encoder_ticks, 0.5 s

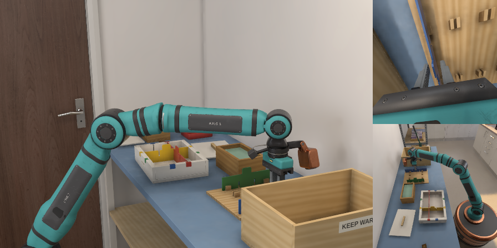R joints 15 28 64 0 88 -34, 902 -221 65, 0 0 -100, -32 95 0, 27. Base. Camera 521 -1769 703, 6 97 -25, 100 -7 -3
2216,2364,2776,2048,3051,1666,27,0,0,2048

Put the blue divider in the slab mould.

2216,2362,2801,2048,3026,1666,27,0,0,2048
